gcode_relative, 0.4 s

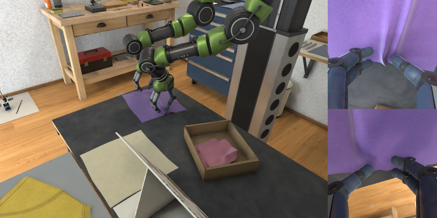R 378 -283 28, 9 -1 -100, 99 -6 9, 29, tips 0 -24 145, 12 23 146, -12 22 147. L 391 -81 29, 7 4 -100, -100 6 -6, 29, tips 0 24 145, 12 -22 146, -12 -23 146. Base. Camera 826 645 617, -43 -70 -58, -86 51 1

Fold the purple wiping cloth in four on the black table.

T1 G91 G1 X-1.7 Y2.1 Z-5.5 A0.4 B1.7 C-0.7 S34.2
T1 M100 (thumb) 0.0 -1.1 0.0
T1 M100 (index) 0.0 1.3 0.1
T1 M100 (middle) 0.0 1.5 0.1
T2 G91 G1 X-0.6 Y-0.7 Z-6.1 A-0.2 B0.8 C0.0 S25.1
T2 M100 (thumb) 0.0 -2.6 -0.5
T2 M100 (index) 0.0 2.5 -0.4
T2 M100 (middle) 0.0 2.2 -0.4
